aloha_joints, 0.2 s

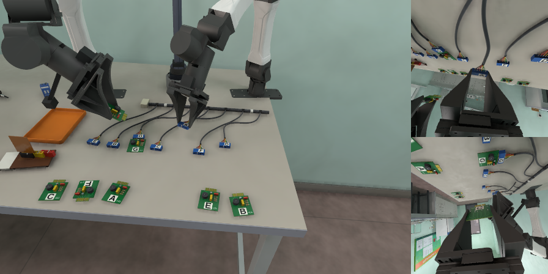R joints 7 9 97 61 41 -74, 398 -157 143, 6 77 -64, -100 6 -3, 44. L joints 46 6 117 21 97 18, 341 18 66, 50 -34 -80, 46 88 -9, 31. Camera 901 11 463, -77 9 -63, 8 100 4
[0.804, 0.100, 2.035, 0.367, 1.691, 0.311, 0.42, 0.121, 0.154, 1.692, 1.057, 0.715, -1.295, 0.58]

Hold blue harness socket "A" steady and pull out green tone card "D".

[0.823, 0.170, 1.954, 0.444, 1.776, 0.430, 0.28, 0.121, 0.155, 1.688, 1.057, 0.715, -1.295, 0.45]
